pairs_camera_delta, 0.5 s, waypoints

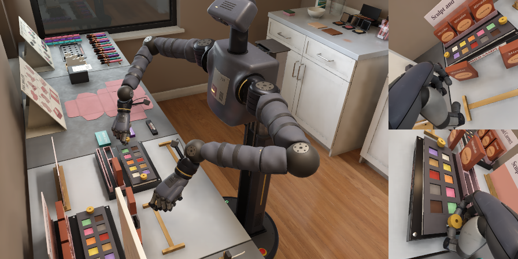R -310 58 1619, -1 83 56, -11 56 -82, 11, tips 17 29 106, 18 65 107, 6 45 63, -10 43 56, -22 42 51. L -89 253 1153, 0 82 57, 83 -32 46, 22, tips 17 -21 107, 17 -72 108, 6 -43 74, -10 -40 66, -21 -39 60. Base. Camera 1019, 1 -83 -56

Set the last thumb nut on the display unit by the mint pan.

R: position x=+1 y=+3 z=+3 rotation rx=+0.1 ry=-0.1 rz=+0.0 grip=-11 thumb thumb_x=+0 thumb_y=+5 thumb_z=-2 index index_x=+1 index_y=-4 index_z=-2 middle middle_x=+0 middle_y=+0 middle_z=+0 ring ring_x=+0 ring_y=+0 ring_z=+0 little little_x=+0 little_y=+0 little_z=+0 | L: position x=+0 y=+0 z=+0 thumb thumb_x=+0 thumb_y=+0 thumb_z=+0 index index_x=+0 index_y=+0 index_z=+0 middle middle_x=+0 middle_y=+0 middle_z=+0 ring ring_x=+0 ring_y=+0 ring_z=+0 little little_x=+0 little_y=-1 little_z=+0
